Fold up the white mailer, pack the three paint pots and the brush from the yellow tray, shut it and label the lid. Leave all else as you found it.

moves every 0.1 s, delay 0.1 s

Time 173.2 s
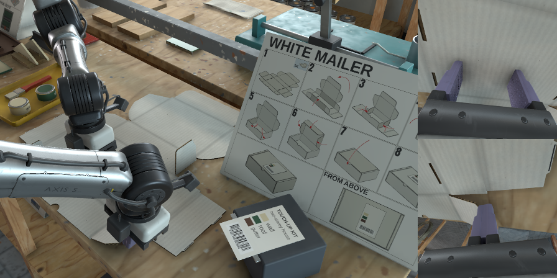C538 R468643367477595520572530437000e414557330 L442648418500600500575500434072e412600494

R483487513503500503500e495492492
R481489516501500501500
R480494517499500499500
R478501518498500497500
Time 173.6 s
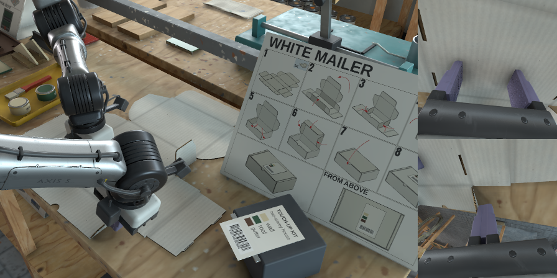C538 R462637372472593524570537439000e412554327 L442648418500600500575500434072e412600494

R478506517497500496500
R480510516496500495500
R483514513494500494500
R486516510492500492500
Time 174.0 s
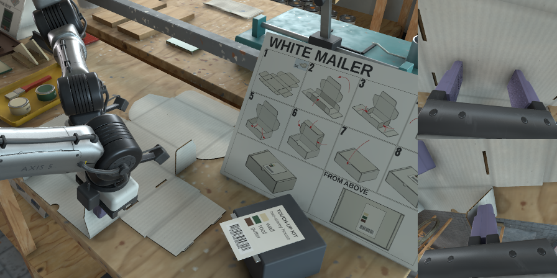C538 R454639380478595520572530438000e408555325 L442648418500600500575500434072e412600494

R491516507491500490500
R493516505491500490500
R496513502493500492500
R499508500496500494500
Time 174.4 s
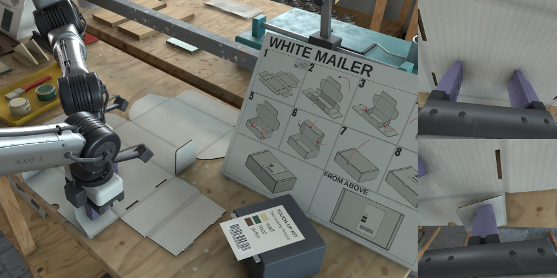C538 R449645383490599508575512435000e407559326 L442648418500600500575500434072e412600494

R502494497499500499500
R505482494503500504500
R514475486509500511500
R520477477512500514500
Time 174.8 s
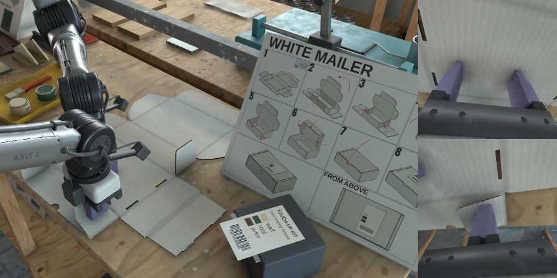C538 R450644383493600506575510435000e406558326 L442648418500600500575500434072e412600494

R512485461504500504500
R494497452494500492500e478482478
R473513464490500488500
R466522487492500490500
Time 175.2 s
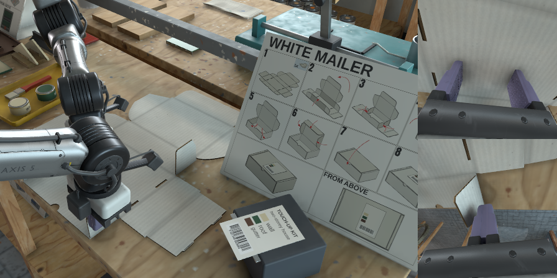C538 R453638368487599511574517435000e403551320 L442648418500600500575500434072e412600494

R475517500495500495500
R490507500
R500500499
hold
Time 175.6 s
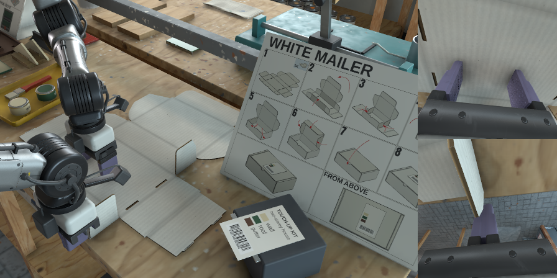C538 R444644365496600503575505434000e397551317 L442648418500600500575500434072e412600494

hold
hold
hold
R500499498
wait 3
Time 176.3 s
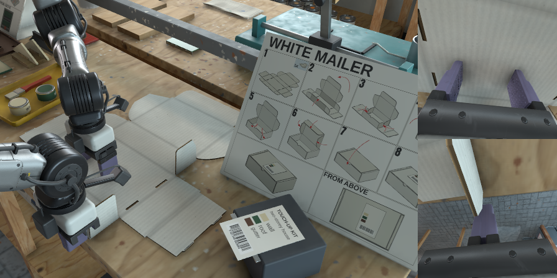C538 R444644365496600503575505434000e397551317 L442648418500600500575500434072e412600494

R502500501
R505498503
R506494504
R505489505
R505484506
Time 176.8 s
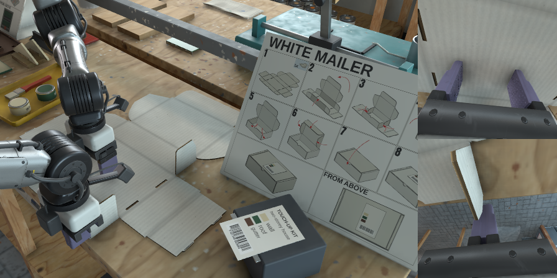C538 R446643366496600503575505434000e398551318 L442648418500600500575500434072e412600494

R507482507499500501500
R509482511498499502500
R512482515497499503500
R515484518497500503500
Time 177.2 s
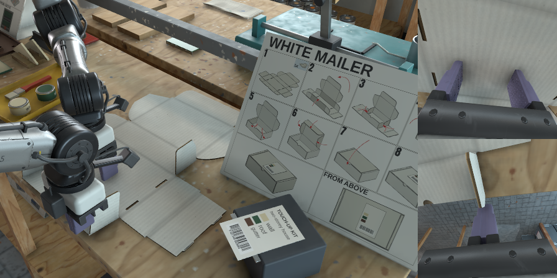C538 R448636369494600501575505434000e400550318 L442648418500600500575500434072e412600494

R517487521497500502500
R518492523497500502500
R518496524497499503500
R517501522497500503500
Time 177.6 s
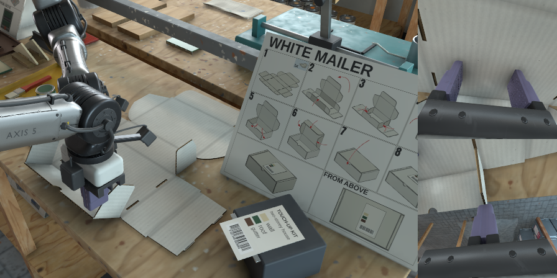C538 R455629378490599496575505434000e411551325 L442648418500600500575500434072e412600494

R515504520497500503500e524506521
R513507517497500502500
R512509515497500502500
R508509510498500502500
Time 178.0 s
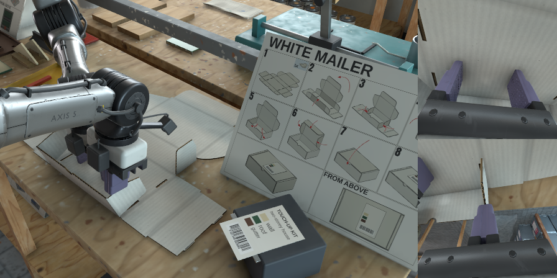C538 R461630385486599492575505434000e418553331 L442648418500600500575500434072e412600494

R505507506
hold
R499502500
R497494499
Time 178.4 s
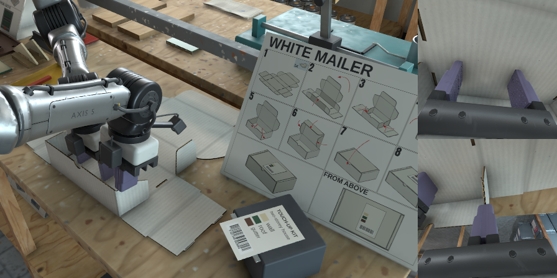C538 R464632388484598490575505434000e422555335 L442648418500600500575500434072e412600494

R495486498
R498479500499500500500
R498479504500500500540 L499507501500500500460
R495485517502500497540 L498486505500500500460e503501508
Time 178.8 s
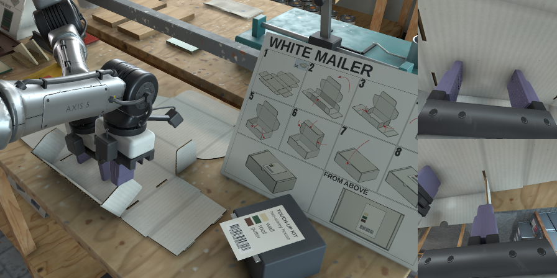C538 R462627388484598490575505434000e421553333 L442648418500600500575500434072e412600494

R486496527504500494540 L496466514500500500460e504502516
R483502535505500492540 L493464533499500498500e498505534
R483504535506500492540 L488479552499500498500e489508551
R485512531505500493540 L485491562499500498460e484508561
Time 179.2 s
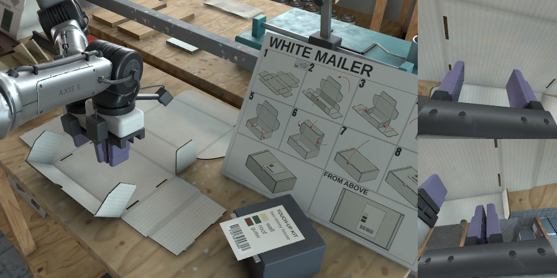C538 R458623397492600494575502434009e421554333 L441638424501600499575498434063e412601501

R487523524504500495540 L485495563499500499460e483504563
R493531513502500497540 L484502562500500500460e481500561
R498536505501500499537 L483511560501500501464e479496558
R500539500 L482524553502500502500e479494551
